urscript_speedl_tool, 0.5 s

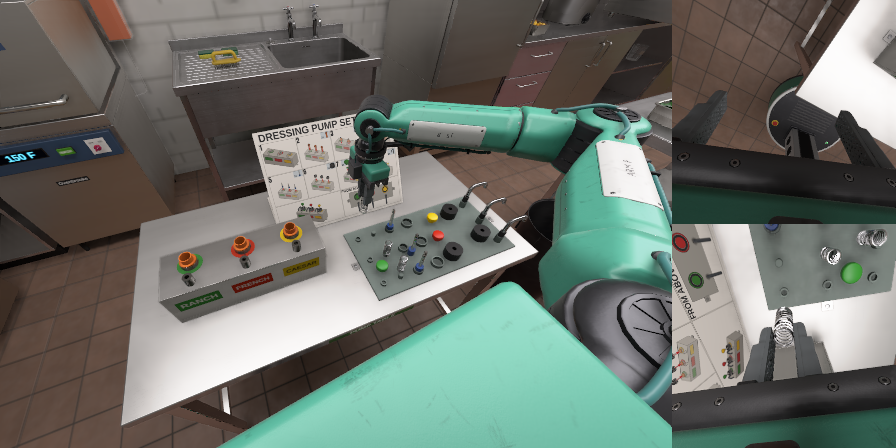R 75 467 510, 0 100 1, 38 1 -92, 19. L -529 374 94, 0 100 0, 74 0 67, 110. Base. Head -27 48. Camera 650, 0 75 66, 100 0 0

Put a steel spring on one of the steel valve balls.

speedl(in_tool([-0.229, -0.007, -0.046, 0.00, 0.00, 0.00]), a=5) # right
rq_move(216) # right
speedl(in_tool([0.000, -0.001, 0.000, 0.00, 0.00, 0.00]), a=5) # left
rq_move(0) # left
set_base([0.000, 0.000, 0.000])
set_head([0.00, 0.00])
